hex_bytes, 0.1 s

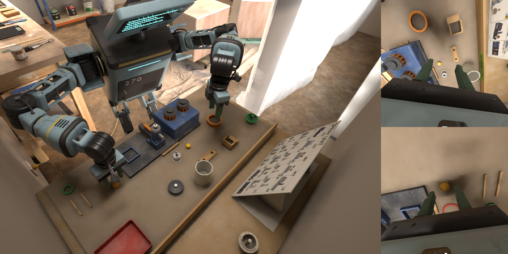R -256 765 413, 0 100 0, -67 0 -74, 46. L 127 600 638, 1 100 -1, 29 -1 -96, 54. Base. Camera 835, 4 74 67, 100 -5 0

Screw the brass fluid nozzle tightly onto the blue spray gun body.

8057F987F800800800946800800800800800800814800800800
